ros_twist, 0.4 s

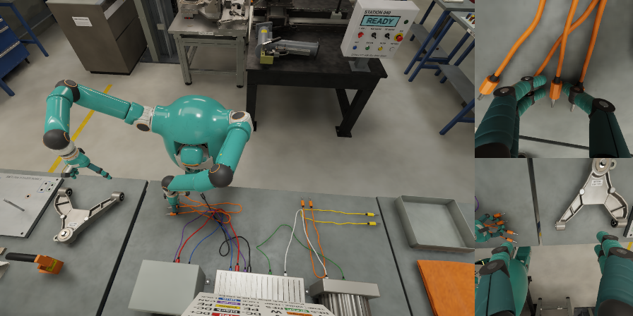R 346 -380 1146, -1 -1 -100, 0 -100 1, 126, tips 0 -75 146, 12 74 147, -12 74 147. L 318 -90 838, 2 -10 -100, 97 24 -1, 23, tips 0 21 145, 12 -20 146, -12 -20 146. Base. Camera 815 285 1972, -59 -5 -80, -8 100 0

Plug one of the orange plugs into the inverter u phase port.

right_twist: {linear: {x: 0.000, y: 0.000, z: 0.000}, angular: {x: 0.00, y: 0.00, z: 0.00}}
right_gripper: {position: 0.126}
right_thumb: {thumb_x: 0.000, thumb_y: 0.000, thumb_z: 0.000}
right_index: {index_x: 0.000, index_y: 0.000, index_z: 0.000}
right_middle: {middle_x: 0.000, middle_y: 0.000, middle_z: 0.000}
left_twist: {linear: {x: 0.000, y: 0.002, z: -0.004}, angular: {x: 0.00, y: 0.00, z: 0.00}}
left_gripper: {position: 0.008}
left_thumb: {thumb_x: 0.000, thumb_y: -0.011, thumb_z: 0.000}
left_index: {index_x: 0.000, index_y: 0.003, index_z: 0.000}
left_middle: {middle_x: 0.000, middle_y: 0.009, middle_z: 0.000}
cmd_vel: {linear: {x: 0.000, y: 0.000}, angular: {z: 0.000}}
